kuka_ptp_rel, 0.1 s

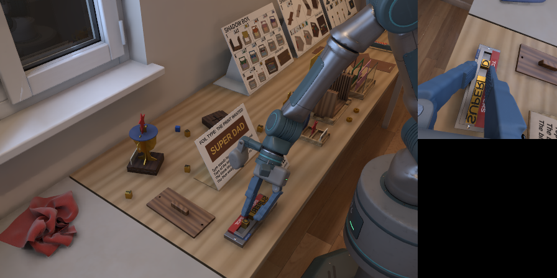R joints -8 23 131 87 30 44, 492 188 43, 28 55 -79, 90 -44 1, 22. Torso joints 34. Base. Camera 472 854 785, 15 -79 -60, -98 -18 -1

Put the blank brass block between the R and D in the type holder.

GRIP(27.7)
